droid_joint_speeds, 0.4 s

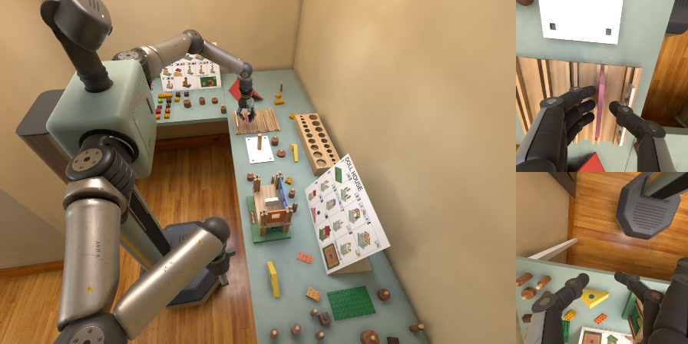R joints 99 86 -118 137 -76 -13 34, 299 -371 190, -1 0 -100, -26 97 0, 37, tips 0 -29 145, 23 102 129, 0 26 147, -23 101 131. L joints 85 60 -121 69 -56 10 103, 512 540 85, 0 0 -100, -100 0 0, 20, tips 0 20 145, 23 -18 147, 0 -18 147, -23 -18 147. Torso joints 844. Base. Camera 363 -645 1035, 12 62 -78, 99 -17 2

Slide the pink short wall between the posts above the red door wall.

[0.00, 0.00, 0.00, 0.00, 0.00, 0.00, 0.00, 0.70, 0.000, 0.000, 0.000, 0.000, 0.000, 0.000, 0.000, 0.000, 0.000, 0.000, 0.000, 0.000, 0.00, 0.00, 0.00, 0.00, 0.00, 0.00, 0.00, 0.94, 0.000, -0.014, 0.001, 0.000, 0.018, 0.000, 0.000, 0.020, 0.000, 0.000, 0.020, 0.000, 0.000, 0.000, 0.000, 0.000]
